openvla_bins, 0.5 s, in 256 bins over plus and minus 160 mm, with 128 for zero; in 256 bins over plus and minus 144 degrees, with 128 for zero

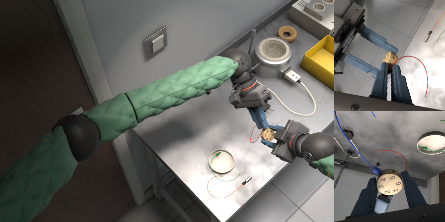R 314 75 1123, -36 -11 93, -49 86 -9, 39. L 291 41 1119, 44 86 26, -59 6 80, 8. Camera 1190, -6 -53 -85

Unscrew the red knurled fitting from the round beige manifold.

128 128 128 128 128 128 68 128 128 128 119 111 123 0
